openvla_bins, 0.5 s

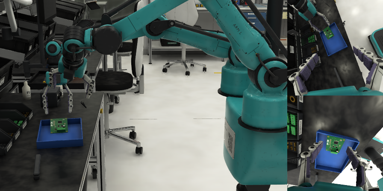R -355 60 1775, 3 99 13, 98 -5 19, 81. L -254 -16 1491, -18 60 78, 96 27 1, 112. Camera 643, 0 -96 -29

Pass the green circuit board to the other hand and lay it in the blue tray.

127 132 129 128 128 126 178 128 128 128 128 128 128 245
